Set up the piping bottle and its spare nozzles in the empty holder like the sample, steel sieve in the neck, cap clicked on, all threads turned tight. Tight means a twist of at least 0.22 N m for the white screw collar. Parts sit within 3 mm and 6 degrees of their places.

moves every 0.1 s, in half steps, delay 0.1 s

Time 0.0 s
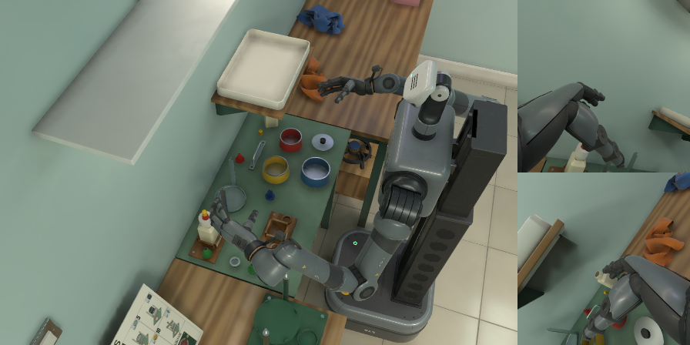C554 R554837582414517452457528586096t517487622i529606624m506607625r482607621e687830552 L472808439494531595593536494096t517513622i529394624m506393625r482393621e564862405

hold
B499500504
B496500516
B491500532
L502498496 B486499548
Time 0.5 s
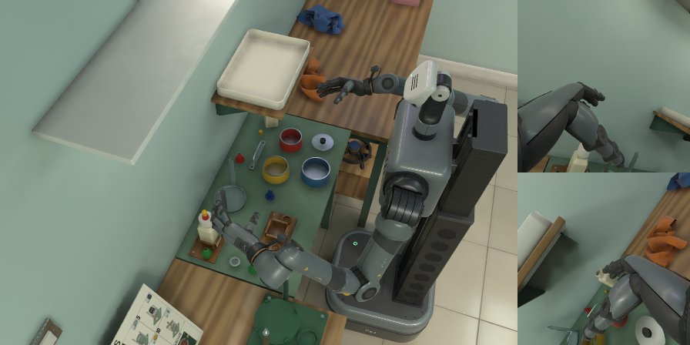C554 R552837580416517449455529585096t517487622i529606623m506607625r482607621e687830552 L474809436492531595593536496096t517513622i529394624m506393625r482393621e566862405

R502498496 L504498494 B483499559
R500498496 L504498494 B481499567
B480499570
B480499572
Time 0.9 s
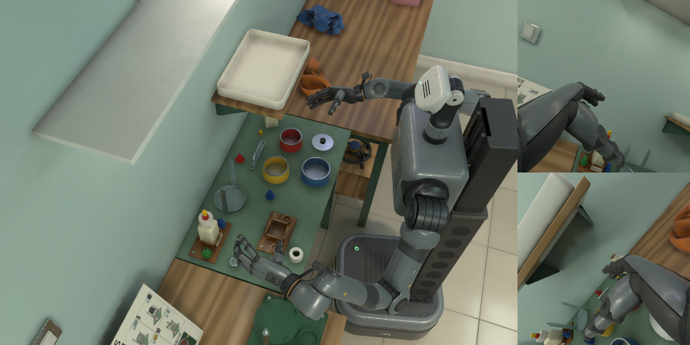C554 R543836564426517435440528575096t517487622i529606623m506607625r482607621e681830561 L492808407475531592592536513096t517513622i529394624m506393625r482393621e587862395

B480499570
B482499565
B485499554
B488499541
